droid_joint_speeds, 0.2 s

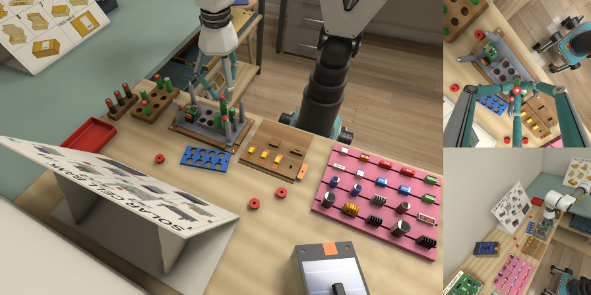R joints 98 59 -79 131 99 -99 -37, 480 -213 931, 0 0 -100, -34 94 0, 13, tips 0 -14 198, 11 6 199, -11 6 199. Torso joints 262. Base. Camera 939 54 1409, -52 -32 -79, -45 89 -7

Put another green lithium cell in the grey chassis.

[-0.13, 0.02, -0.06, 0.04, -0.16, 0.09, -0.01, 1.00, 0.000, 0.000, 0.000, 0.000, 0.000, 0.000, 0.000, 0.000, 0.000, 0.000, 0.000, 0.000, 0.00]
